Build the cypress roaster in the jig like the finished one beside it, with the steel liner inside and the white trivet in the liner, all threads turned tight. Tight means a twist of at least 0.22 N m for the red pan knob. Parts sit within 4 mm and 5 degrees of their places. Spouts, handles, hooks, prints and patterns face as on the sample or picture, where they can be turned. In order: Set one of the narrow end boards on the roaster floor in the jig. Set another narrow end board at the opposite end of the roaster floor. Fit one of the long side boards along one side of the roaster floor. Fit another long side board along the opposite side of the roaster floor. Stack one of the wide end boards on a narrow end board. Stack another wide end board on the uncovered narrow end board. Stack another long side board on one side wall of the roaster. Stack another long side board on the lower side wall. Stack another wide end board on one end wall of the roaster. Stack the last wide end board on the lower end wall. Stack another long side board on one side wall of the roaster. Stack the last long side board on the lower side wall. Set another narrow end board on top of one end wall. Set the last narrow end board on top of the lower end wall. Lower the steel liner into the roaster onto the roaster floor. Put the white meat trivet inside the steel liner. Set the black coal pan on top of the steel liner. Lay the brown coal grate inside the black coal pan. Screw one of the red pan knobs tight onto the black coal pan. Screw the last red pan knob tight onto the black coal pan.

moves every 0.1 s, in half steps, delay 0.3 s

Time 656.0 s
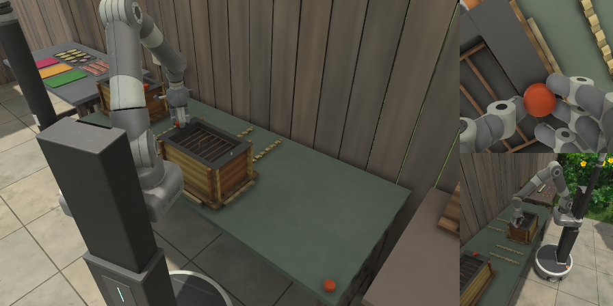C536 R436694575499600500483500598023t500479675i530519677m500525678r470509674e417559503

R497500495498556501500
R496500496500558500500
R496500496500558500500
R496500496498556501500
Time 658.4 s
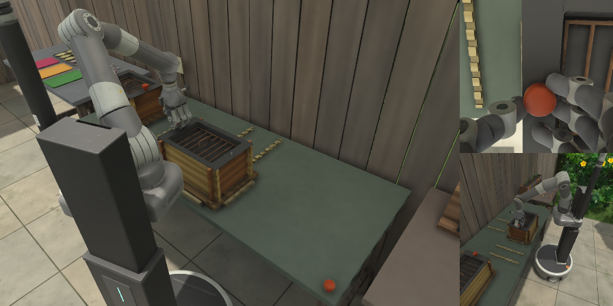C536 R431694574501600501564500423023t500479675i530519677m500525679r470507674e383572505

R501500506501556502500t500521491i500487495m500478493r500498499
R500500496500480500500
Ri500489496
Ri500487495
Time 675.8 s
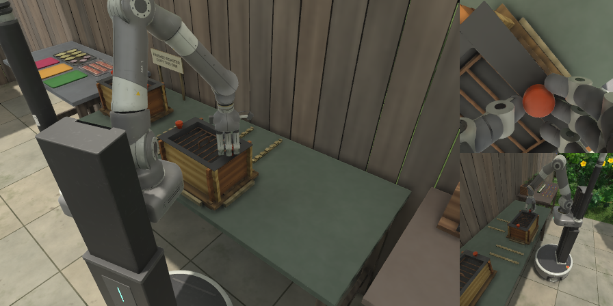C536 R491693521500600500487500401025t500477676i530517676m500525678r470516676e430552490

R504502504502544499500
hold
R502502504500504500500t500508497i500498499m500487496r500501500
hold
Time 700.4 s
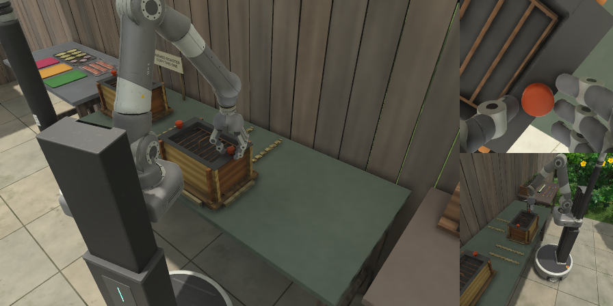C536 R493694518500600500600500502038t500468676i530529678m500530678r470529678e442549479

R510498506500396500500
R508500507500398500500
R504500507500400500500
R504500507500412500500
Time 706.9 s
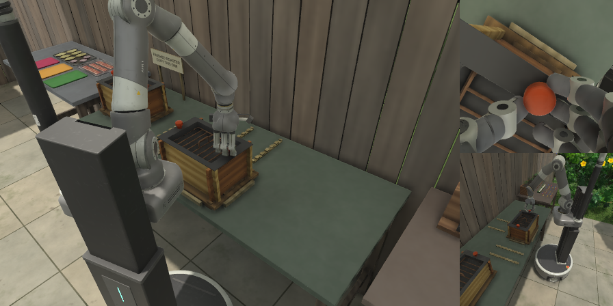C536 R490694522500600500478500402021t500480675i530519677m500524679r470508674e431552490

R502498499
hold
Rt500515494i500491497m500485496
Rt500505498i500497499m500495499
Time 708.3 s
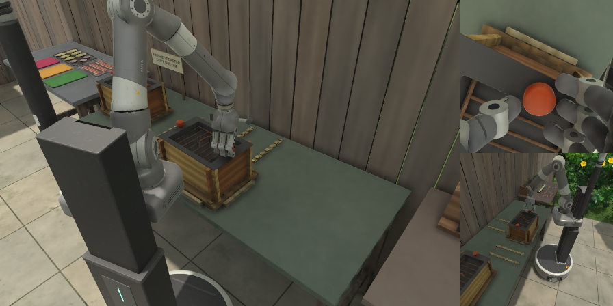C536 R490694522501600500466500406046t500465675i530534677m500535678r470528677e431552490

hold
Rr500501500
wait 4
R500502500
hold
hold
hold
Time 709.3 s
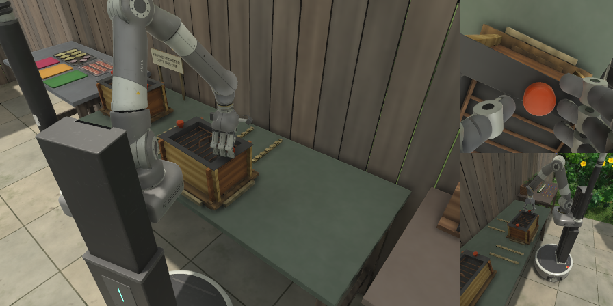C536 R490694522501600500466500406046t500464675i530533678m500533678r470533678e431552490

R502498499500508500500
R502498499500516500500
R502500499500524500500
R503500496500530500500
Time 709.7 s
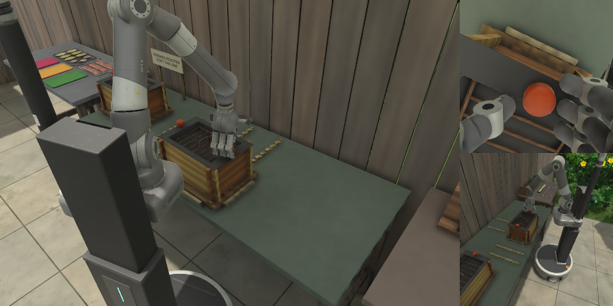C536 R490694522501600500462500408046t500464675i530533678m500533678r470533678e431552491

R504498496500532500500
R504498496501534502500
R504500496501536502500
R504500496500534500500
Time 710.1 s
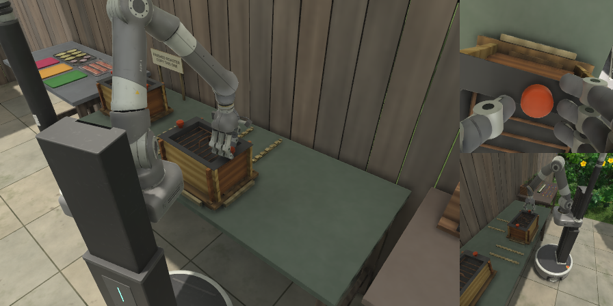C536 R491694522501600500444500417046t500464675i530533678m500533678r470533678e429553492

R504498496500532500500
R503498496500530500500
R503500496500522500500
R502500499500512500500
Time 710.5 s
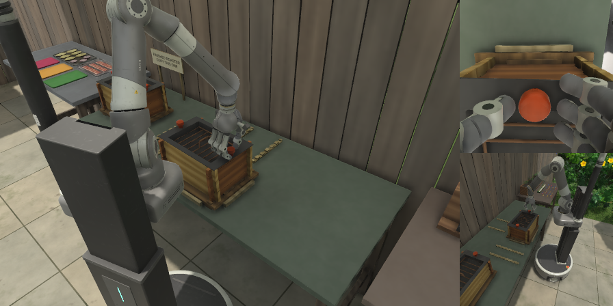C536 R492693521500600500425500434046t500464675i530533678m500533678r470533678e428554494

R503500501500506500500
R506500504
R507500505
R507500505
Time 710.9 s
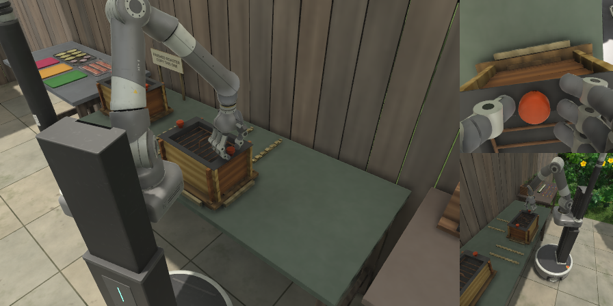C536 R493693521500600500417500444046t500464675i530533678m500533678r470533678e427554495

R506500504
R507500505
R507500505
R507500505
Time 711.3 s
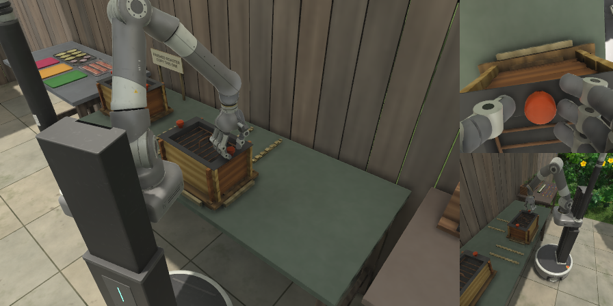C536 R494693522500600500417500444046t500464675i530533678m500533678r470533678e428555497

hold
R503500501m500496499
Rm500494499
hold
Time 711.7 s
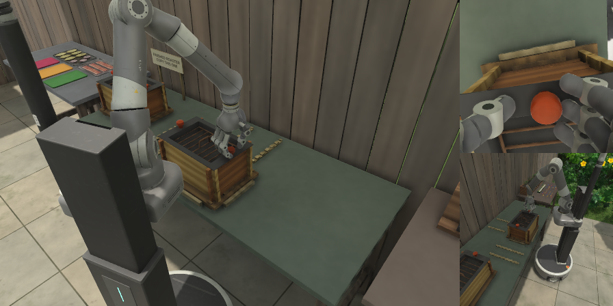C536 R495693522500600500417500444049t500464675i530533678m500537679r470533678e428556498

Rm500493499
R504500503m500492499
R504500504
R504500504m500493499
R504498504
hold
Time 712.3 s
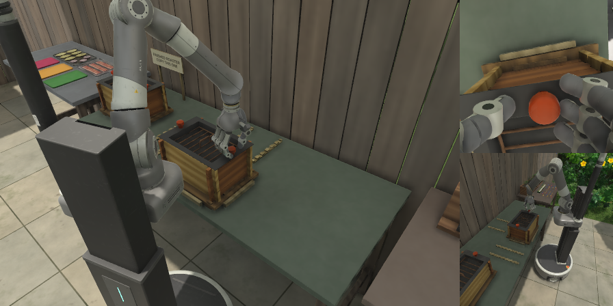C536 R496693523500600500417500444047t500464675i530533678m500534678r470533678e428556498

Rm500493498
Rm500492498
hold
Rm500492498
R500498500
R496494496
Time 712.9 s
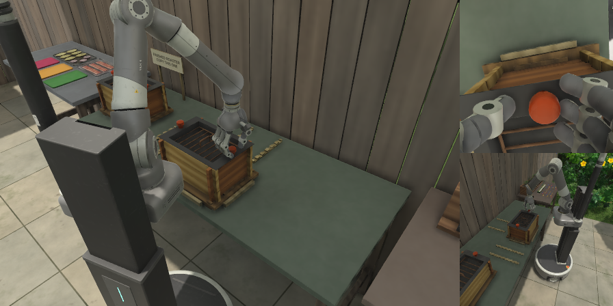C536 R496693523500600500417500444047t500464675i530533678m500534678r470533678e429556498

R493480495m500492498
R496462496
R496458500498488501500
R493462508498470501500m500502501
R484472517500448500500m500506501
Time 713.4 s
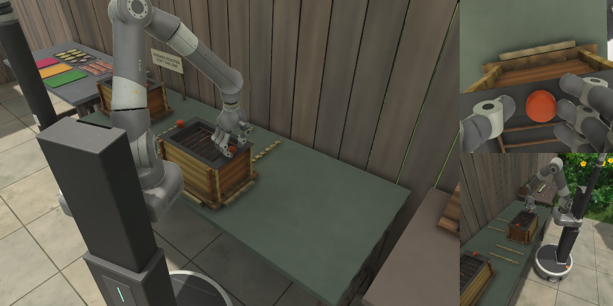C536 R495690522500600500417500444041t500464675i530533678m500529677r470533678e427554494

R471480528500432500500m500506501
R455486540500422500500m500504501
R444492553500420500500
R438496558500422500500
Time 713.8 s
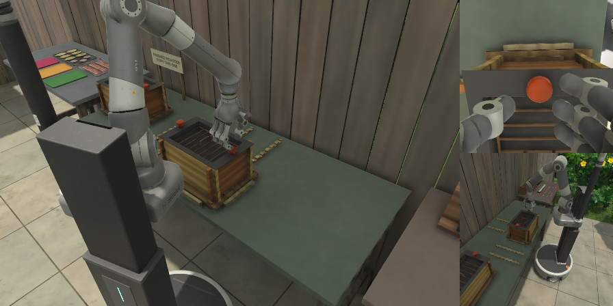C536 R491682525500600500443500418044t500464675i530533678m500531677r470533678e426550486

R439500557500422500500
R443502556500422500500
R446502552501422502500
R446500548501422502500
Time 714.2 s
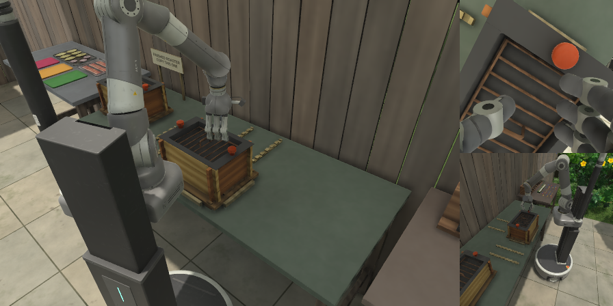C536 R480681536500600500493500400045t500464675i530533678m500533678r470533678e424549484

R447500547500422500500
R446502549500420500500
R446502549501420502500
R447500547501422502500
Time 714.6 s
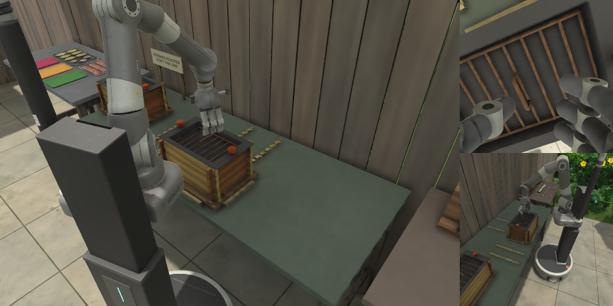C536 R468681547500600500551500414045t500464675i530533678m500533678r470533678e423550486

R447500547501422502500
R440502550501422502500
R437504557500422500500
R437506557500420500500
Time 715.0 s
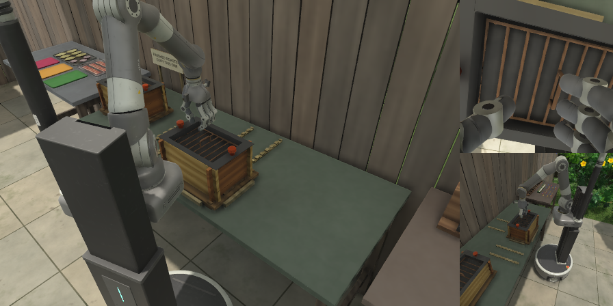C536 R456682558500600500591500459045t500464675i530533678m500533678r470533678e422551489

R438508551501420502500
R452512542501424502500
R466516530501428502500
R480522519501444502500
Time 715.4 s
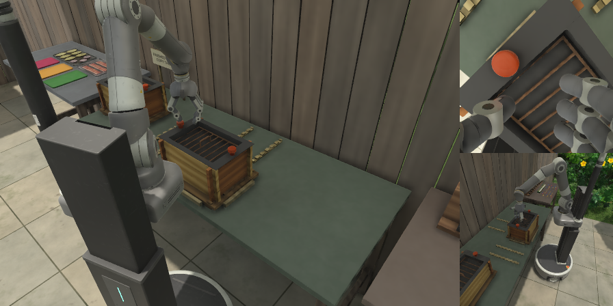C536 R440683572500600499596500527045t500464675i530533678m500533678r470533678e421554495

R489530510503464501500
R495534503503482501500
R497536499
R502524499
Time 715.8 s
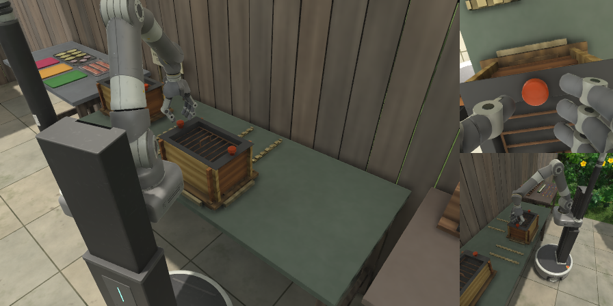C536 R435687576500600499578500562045t500464675i530533678m500533678r470533678e422557500

hold
R500500500
hold
hold
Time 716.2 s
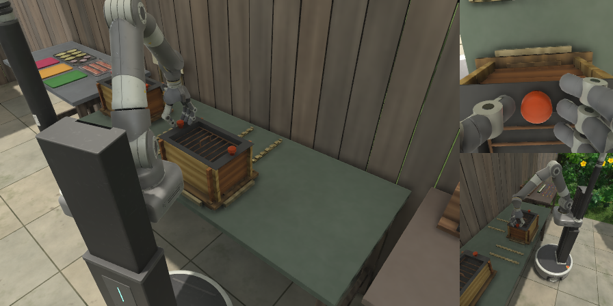C536 R435693577500600500575500566045t500464675i530533678m500533678r470533678e422559503

R499500498
R497500495
R495498494
R493500495
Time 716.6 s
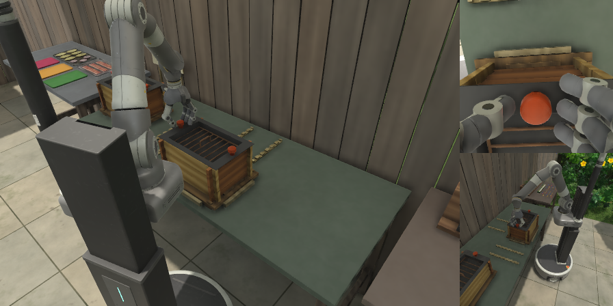C536 R435693576500600500575500566045t500464675i530533678m500533678r470533678e422559503

R493500495
R495500494
R495500494
R493500495
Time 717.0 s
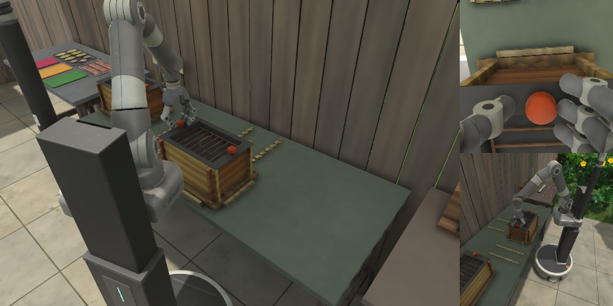C536 R433693575500600500575500566046t500464675i530533678m500534678r470533678e422558502

R493500495m500497499
R492500493m500495499
R492500493m500495499
R493500495m500494499
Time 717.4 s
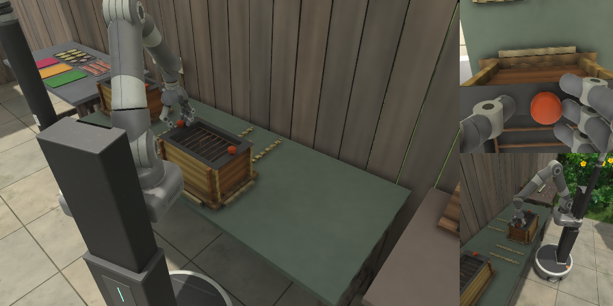C536 R432693574500600500575500566049t500464675i530533678m500536679r470533678e421558501

R496500496
Rm500494499
Rm500493499
Rm500492499
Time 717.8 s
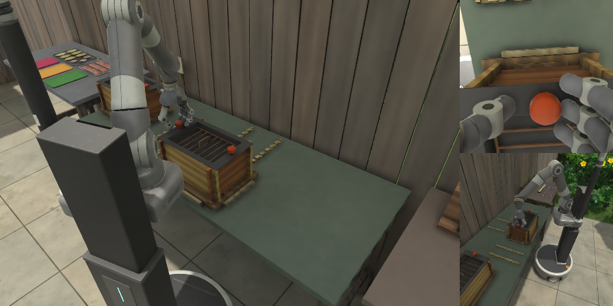C536 R431693573500600501575500566048t500464675i530533678m500536678r470533678e421558501

hold
R503498501m500491498
R507496505
R508482507m500492498
R504462504
R502446495
R499438485m500503501
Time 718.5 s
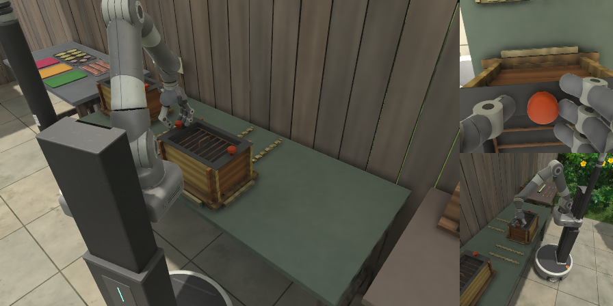C536 R432693574500600500575500566044t500464675i530533678m500531678r470533678e421557500

R498430470m500505501
R498422452m500505501
R497418437m500503501
R495420433
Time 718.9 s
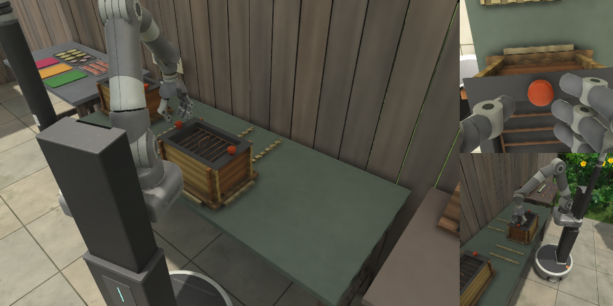C536 R432678571500600501575500566042t500464675i530533678m500530677r470533678e422552490

R496436444497500499500
R499454458
R499474476
hold
